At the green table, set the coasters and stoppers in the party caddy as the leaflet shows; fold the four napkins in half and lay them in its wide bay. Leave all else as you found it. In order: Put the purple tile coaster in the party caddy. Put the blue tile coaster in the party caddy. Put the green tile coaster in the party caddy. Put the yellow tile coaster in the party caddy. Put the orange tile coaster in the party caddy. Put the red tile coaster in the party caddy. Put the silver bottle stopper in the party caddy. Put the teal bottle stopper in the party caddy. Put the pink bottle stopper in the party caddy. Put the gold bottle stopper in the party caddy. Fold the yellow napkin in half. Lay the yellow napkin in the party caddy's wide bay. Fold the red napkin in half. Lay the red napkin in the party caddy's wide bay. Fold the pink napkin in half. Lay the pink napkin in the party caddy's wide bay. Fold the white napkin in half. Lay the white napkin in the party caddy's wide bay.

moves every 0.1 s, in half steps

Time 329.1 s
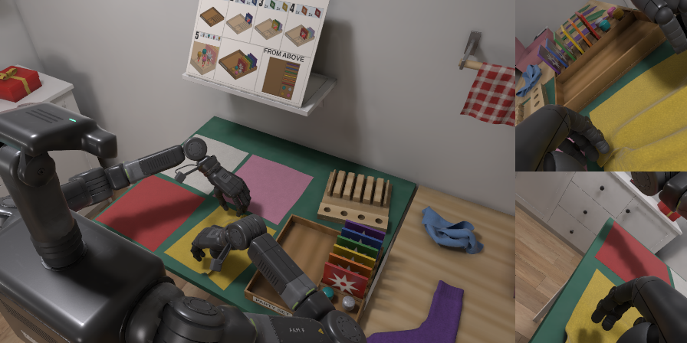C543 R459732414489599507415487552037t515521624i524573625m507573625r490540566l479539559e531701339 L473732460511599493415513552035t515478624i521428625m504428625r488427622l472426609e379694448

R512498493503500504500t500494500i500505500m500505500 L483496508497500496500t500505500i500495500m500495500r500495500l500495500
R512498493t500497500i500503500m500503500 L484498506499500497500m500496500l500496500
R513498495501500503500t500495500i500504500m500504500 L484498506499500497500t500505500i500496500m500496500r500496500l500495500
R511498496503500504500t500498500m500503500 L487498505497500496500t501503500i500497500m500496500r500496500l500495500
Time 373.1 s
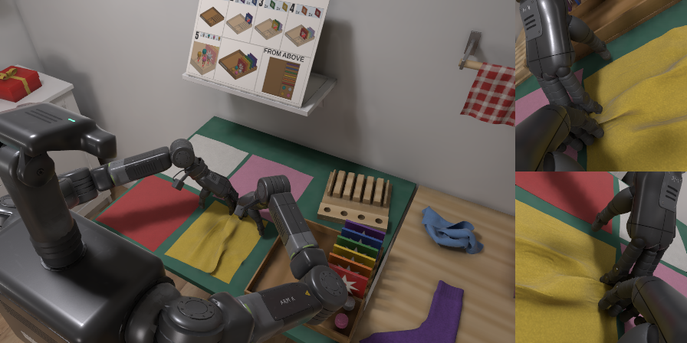C543 R488737450505600494439508578080t515499625i521594626m504594626r487595622l473592608e525694362 L461737466492600502402491519080t515501625i521406625m504405626r487406621l472404607e369693449

R496490498 L502490496
R500486496 L498484499
R503480495m501505499 L494480499
R507478490m501502499 L490478502m501499500
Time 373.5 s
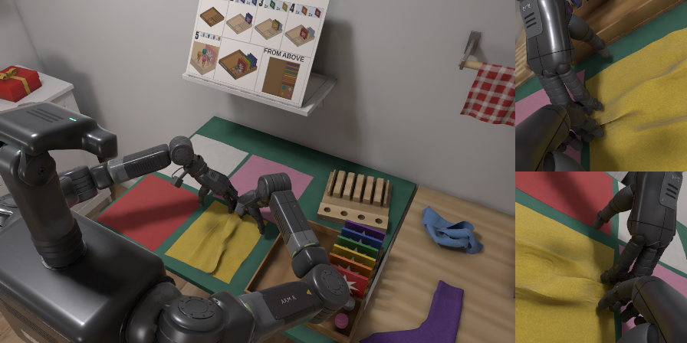C543 R488734449505600493438509578084t515499625i521594626m505602625r487595622l473592608e526693362 L460735467491600502402491520082t515501625i521406625m505401625r487406621l472404607e368692449

R510478487m500498500 L486478502m500501500
R510476483m499494500 L485474499m499504500
R508472479m499498500 L484472492m499504500
R503472470m500495500 L481470484
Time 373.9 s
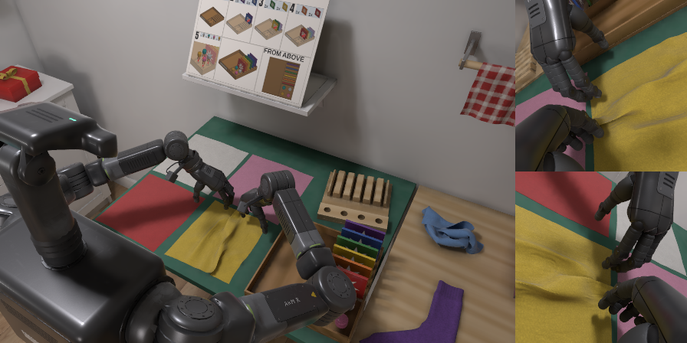C543 R490730446506600493438509578082t515499625i521594626m504598625r487595622l473592608e528691360 L457730466491600502402491520080t515501625i521406625m504404626r487406621l472404607e365690450

R495474464t500505500i500498500m500499500r500498500l499502499 L479474475
R487480452t501520500i499490500m500495500 L474480461
R479488441t500503500i500496500m500496500r500497500l499500500 L469488448
R474494433m500495500 L464494436
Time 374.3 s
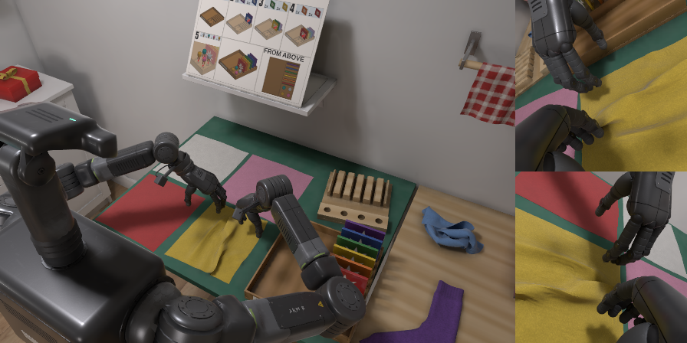C543 R487726436506600493438509578066t515509625i521588626m504593625r487592622l473590609e532691353 L451726458491600503402491520080t515501625i521406625m504405626r487406621l472404607e359690449

R470500428t499494500i500501500m500495500r500496500l499500500 L460498430
R468500427l500501500 L461500428
R468502427t500501500i500499500l500499500 L460500430
R468500427t500502500i500497500m500497500r500497500 L462502431
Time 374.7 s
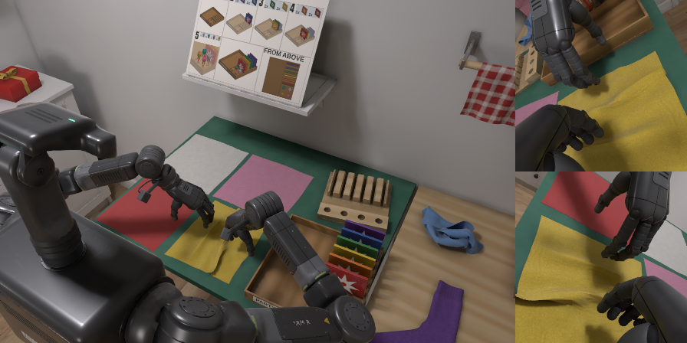C543 R481727421506600493438509578068t515505625i521588626m504589625r487589622l473589609e535693344 L443726443491600503402491520080t515501625i521406625m504405626r487406621l472404607e349691446

R470502433i500496500m500496500r500496500l500498500 L464502435e461496488
R472504436t500502500r500497500 L467504438
R473508439t500502500r500498500 L468508441
R477516450t500502500 L473516450
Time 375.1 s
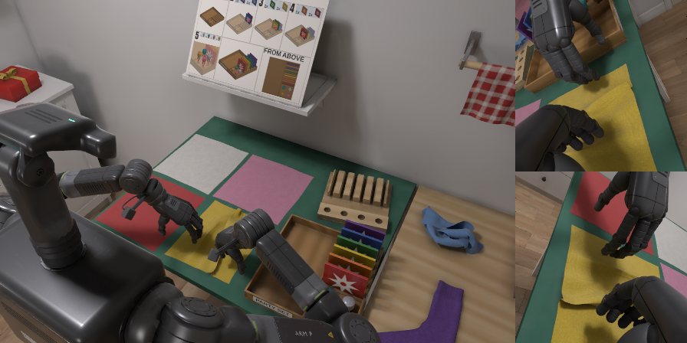C543 R475728408506600493438509578062t515507625i521585626m504585625r487585622l473587609e536695335 L436728431491600502402491520080t515501625i521406625m504405626r487406621l472404607e342691443

R481524460i500499500m500499500 L481524460
R488528470t501513499i500493499m500496499 L488526470
R492528479t500499500i500500499m500499500 L492526479
R493524486t501510499i500495500m500497500 L496524485
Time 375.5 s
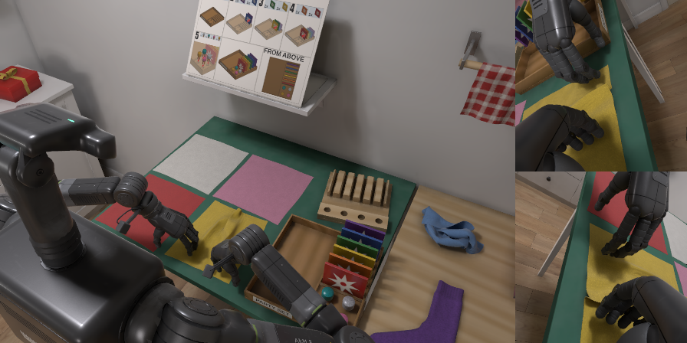C543 R473734402506600493438509578055t515513625i521582625m504583625r487585622l473587609e536697330 L433734425491600502402491520080t515501625i521406625m504405626r487406621l472404607e339693441

R495520491t500495500i500504501m500502501 L498522490
R497516496m500502500 L497518496
R500514500i500503500 L498514499
R500508500
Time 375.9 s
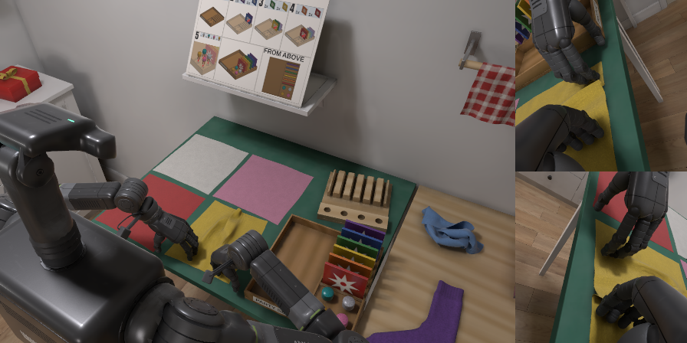C543 R472737402506600493438509578059t515510625i521584626m504584625r487585622l473587609e535698328 L433737424491600502402491520080t515501625i521406625m504405625r487406621l472404607e338694439

R501504498 L500504500
L496502503
L492502503
R504502497 L489502506m500501500
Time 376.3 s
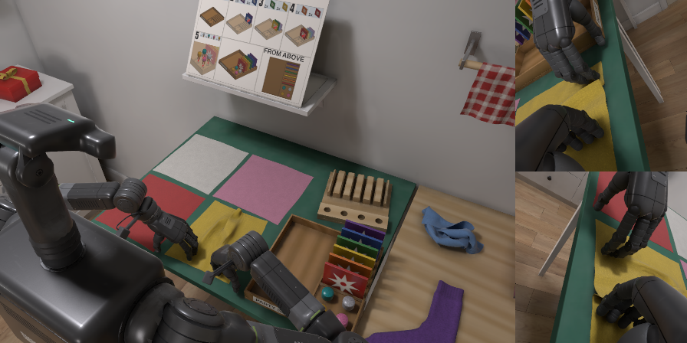C543 R472737401505600494438508578060t515510625i521584625m504584625r487585622l473587609e535698328 L432737425492600502402492520081t515501625i521406625m504403625r487406621l472404607e337694439

L488502507
R504502497 L486502507
R504502495 L486502507m499504500
Ri501499500 L485502508m499505500
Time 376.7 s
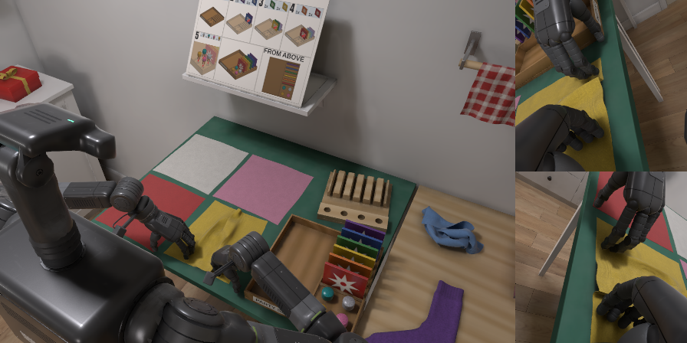C543 R473737401505600494438508578061t515510625i521585625m504586625r487585622l473587609e535698327 L430737426492600502402492520081t515501625i521406625m504403625r487406621l472404607e334692438

R503502495i501498500m499498501 L485502508m500506501
L485500508m500506501
R504502495i500499500m500496501 L488500507
L491502505
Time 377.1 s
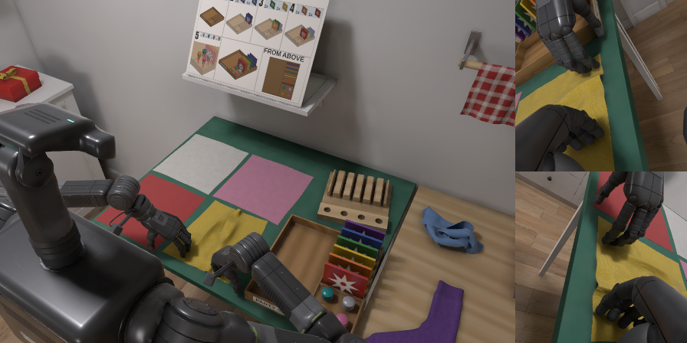C543 R473737401505600494438508578061t515510625i522584625m504588626r487585622l473587609e535698326 L428737427492600502402492520080t515501625i521405625m504406625r487406621l472404607e331690438

R504504497m500495500 L495502502m500504500
Rm500494500
Rm500494499 L497502501
Rm500493499
hold
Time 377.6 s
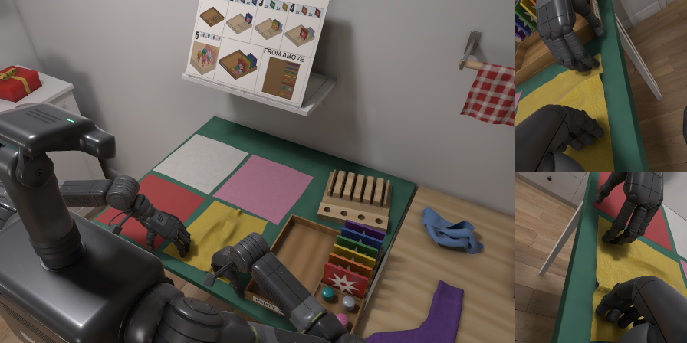C543 R473737400505600494438508578060t515510625i522584625m504584625r487585622l473587609e535698326 L427737427492600502402492520080t515501625i521405625m504406625r487406621l472404607e331690438

hold
Ri499500500m500501500 L496502503
R503502499m500503500
Ri499499500m500504500 L494502504
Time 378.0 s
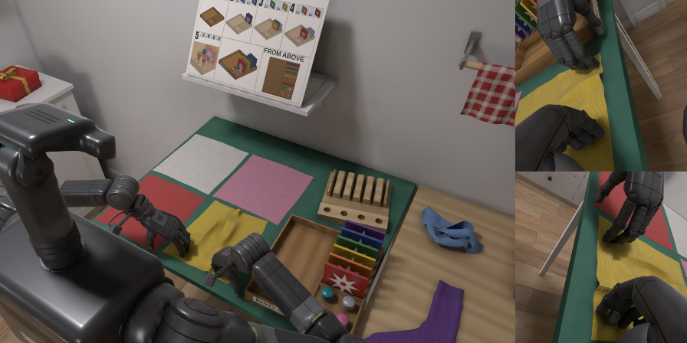C543 R473737400505600494438508578059t515510625i521585625m504582625r487585622l473587609e535698326 L427737428492600502402492520080t515501625i521405625m504406625r487406621l472404607e331690438

R505502498 L494502504
L493502506
R505502498 L491502505
R505502498i500497501m500501501 L491502505
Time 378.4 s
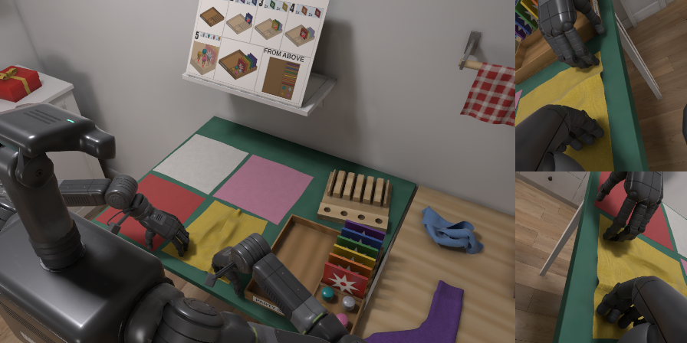C543 R473737400505600494438508578061t515510625i521586625m504584625r487585622l473587609e536698326 L426737428492600502402492520080t515501625i521405625m504406625r487406621l472404607e329689437

R507502499i500497500 L492502503m499503501
R507502499 L494502504
R507504499i500497500 L493502506
R505504498i501500500
